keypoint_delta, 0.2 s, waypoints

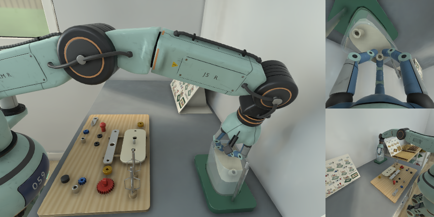R 213 358 399, -2 95 32, -36 -30 88, 13, tips 0 -14 147, 12 7 146, -13 8 146. Base. Camera 492, 2 49 87, 100 -4 0

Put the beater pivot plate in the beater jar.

R500506500496496511505504489t500509496i490494495m510493494 B500500500
